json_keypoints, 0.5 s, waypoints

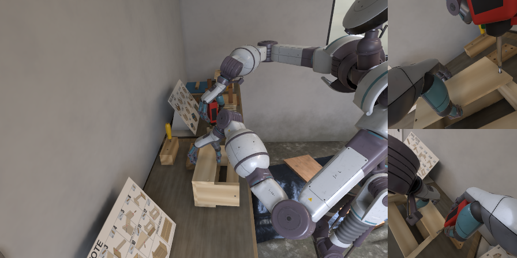R 619 -143 1144, -1 1 -100, 92 39 -1, 35, tips 23 29 153, 31 84 154, 7 85 154. L 649 -10 987, -2 1 -100, -100 5 2, 88, tips 22 -5 153, 29 -113 155, 6 -114 154. Base. Camera 536 945 1704, 14 -86 -49, -99 -11 -9
{"right": {"points": [619.9, -144.3, 1264.1, 593.1, -154.0, 1144.3, 644.1, -132.5, 1144.0], "thumb": [23.1, 28.6, 153.0], "index": [30.9, 83.8, 154.4], "middle": [7.2, 84.9, 154.4]}, "left": {"points": [651.0, -10.5, 1107.1, 594.5, -7.0, 988.2, 702.7, -12.6, 986.0], "thumb": [21.6, -4.6, 153.4], "index": [29.2, -113.0, 154.8], "middle": [6.0, -113.7, 154.3]}, "base": [0.0, 0.0, 0.000]}

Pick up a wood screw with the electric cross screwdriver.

{"right": {"points": [620.2, -143.7, 1259.3, 600.1, -150.6, 1139.5, 637.7, -134.8, 1139.2], "thumb": [27.1, 68.7, 138.3], "index": [29.5, 55.7, 144.4], "middle": [6.6, 69.0, 148.4]}, "left": {"points": [651.9, -10.6, 1102.2, 601.1, -7.3, 983.8, 694.7, -11.9, 980.7], "thumb": [25.2, -48.6, 148.4], "index": [28.5, -84.1, 153.8], "middle": [6.3, -98.9, 153.8]}}
